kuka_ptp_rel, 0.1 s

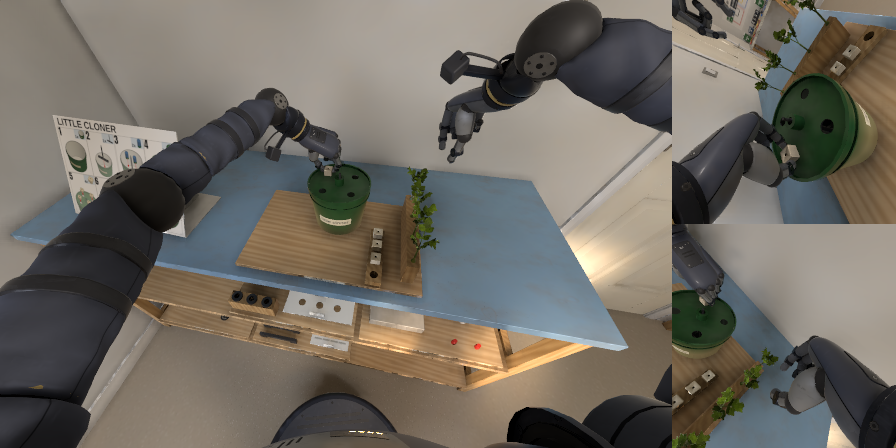R joints 118 60 -98 109 80 -77 51, 547 -269 306, 0 0 -100, 100 -1 0, 18, tips 15 23 124, 15 70 125, 6 44 74, -10 40 66, -22 39 60. L joints 86 7 -78 42 111 -65 -84, 697 -30 169, 36 -11 -93, 25 97 -2, 8, tips 16 -31 124, 15 -63 125, 7 -45 62, -10 -42 56, -22 -42 51. Torso joints 703. Camera 129 -6 563, 67 -5 -74, -8 -100 0

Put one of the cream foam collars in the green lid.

R: PTP_REL {A1 -0.04, A2 -0.02, A3 -0.02, A4 -0.09, A5 0.00, A6 0.05, A7 -0.06}
L: PTP_REL {A1 0.00, A2 -0.14, A3 0.02, A4 -0.27, A5 0.03, A6 -0.06, A7 -0.13}
L: GRIP(0.0)
